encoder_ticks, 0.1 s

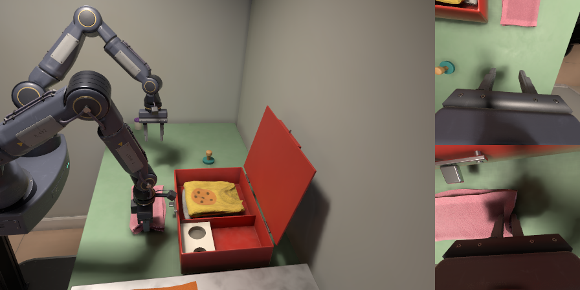R joints -8 59 -9 101 -19 21 21, 457 -136 17, 0 9 -100, 0 -100 -9, 16. L joints 9 37 7 98 -23 46 -77, 484 214 162, 0 -14 -99, -100 0 0, 51. Torso joints 578. Base. Camera 510 -936 815, 18 84 -51, 98 -17 7
1957,2721,1941,3203,1828,2292,2287,16,2151,2471,2130,3167,1785,2574,1173,51,578,0,0,2048

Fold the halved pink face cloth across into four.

1953,2727,1940,3201,1829,2289,2291,13,2151,2471,2130,3166,1786,2575,1172,51,577,0,0,2048
